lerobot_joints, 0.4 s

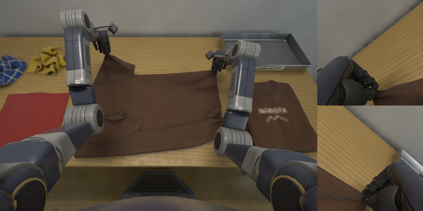R joints 7 35 4 76 5 -74 -11, 619 -268 883, -1 0 -100, 100 0 -1, 0, tips 15 41 125, 22 52 126, 3 49 125, -13 47 122, -27 49 110. L joints 4 50 3 65 2 -79 -7, 672 238 950, -1 0 -100, -100 1 1, 0, tips 15 -45 124, 23 -55 127, 5 -40 122, -12 -47 121, -28 -49 110. Torso joints 605. Base. Head 0 60. Camera 101 0 1448, 49 0 -87, 0 -100 0
{"right_j1.pos": 7.2, "right_j2.pos": 35.1, "right_j3.pos": 4.1, "right_j4.pos": 75.6, "right_j5.pos": 4.7, "right_j6.pos": -74.4, "right_j7.pos": -11.2, "right_grip.pos": 0, "right_thumb_x.pos": 14.6, "right_thumb_y.pos": 41.3, "right_thumb_z.pos": 124.6, "right_index_x.pos": 21.5, "right_index_y.pos": 51.8, "right_index_z.pos": 126.1, "right_middle_x.pos": 2.9, "right_middle_y.pos": 48.5, "right_middle_z.pos": 125.2, "right_ring_x.pos": -12.7, "right_ring_y.pos": 47.2, "right_ring_z.pos": 122.0, "right_little_x.pos": -27.2, "right_little_y.pos": 48.8, "right_little_z.pos": 109.6, "left_j1.pos": 3.6, "left_j2.pos": 49.6, "left_j3.pos": 3.0, "left_j4.pos": 65.4, "left_j5.pos": 1.8, "left_j6.pos": -78.6, "left_j7.pos": -6.5, "left_grip.pos": 0, "left_thumb_x.pos": 14.6, "left_thumb_y.pos": -45.2, "left_thumb_z.pos": 124.0, "left_index_x.pos": 23.4, "left_index_y.pos": -55.3, "left_index_z.pos": 127.1, "left_middle_x.pos": 4.7, "left_middle_y.pos": -40.5, "left_middle_z.pos": 121.7, "left_ring_x.pos": -12.5, "left_ring_y.pos": -47.2, "left_ring_z.pos": 121.2, "left_little_x.pos": -28.0, "left_little_y.pos": -49.4, "left_little_z.pos": 109.6, "t1.pos": 604.5, "forward.pos": 0.0, "left.pos": 0.0, "turn_left.pos": 0.0, "pan.pos": 0.0, "tilt.pos": 60.2}

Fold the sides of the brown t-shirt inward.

{"right_j1.pos": 7.1, "right_j2.pos": 36.2, "right_j3.pos": 4.1, "right_j4.pos": 69.9, "right_j5.pos": 4.6, "right_j6.pos": -69.6, "right_j7.pos": -11.3, "right_grip.pos": 0, "right_thumb_x.pos": 20.6, "right_thumb_y.pos": 80.2, "right_thumb_z.pos": 102.6, "right_index_x.pos": 18.5, "right_index_y.pos": 27.2, "right_index_z.pos": 114.2, "right_middle_x.pos": 5.2, "right_middle_y.pos": 37.6, "right_middle_z.pos": 119.1, "right_ring_x.pos": -12.7, "right_ring_y.pos": 47.9, "right_ring_z.pos": 121.9, "right_little_x.pos": -27.1, "right_little_y.pos": 48.7, "right_little_z.pos": 109.6, "left_j1.pos": 3.7, "left_j2.pos": 52.1, "left_j3.pos": 2.9, "left_j4.pos": 50.5, "left_j5.pos": 1.8, "left_j6.pos": -65.8, "left_j7.pos": -6.9, "left_grip.pos": 0, "left_thumb_x.pos": 20.4, "left_thumb_y.pos": -82.4, "left_thumb_z.pos": 101.2, "left_index_x.pos": 18.9, "left_index_y.pos": -27.3, "left_index_z.pos": 113.9, "left_middle_x.pos": 5.1, "left_middle_y.pos": -35.3, "left_middle_z.pos": 118.2, "left_ring_x.pos": -12.5, "left_ring_y.pos": -47.2, "left_ring_z.pos": 121.2, "left_little_x.pos": -27.8, "left_little_y.pos": -50.1, "left_little_z.pos": 109.5, "t1.pos": 604.5, "forward.pos": -0.1, "left.pos": 0.0, "turn_left.pos": 0.0, "pan.pos": -0.1, "tilt.pos": 60.2}
